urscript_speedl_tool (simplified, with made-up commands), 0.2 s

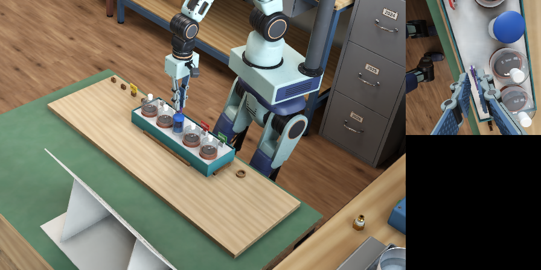R 17 1111 1525, 0 100 0, -70 0 -71, 13. Base. Camera 1230, 5 63 77, 100 -9 0

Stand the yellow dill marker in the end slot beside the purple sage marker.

speedl(in_tool([-0.058, 0.001, -0.082, 0.00, 0.00, 0.00]), a=5)
rq_move(231)
set_base([0.000, 0.000, 0.00])
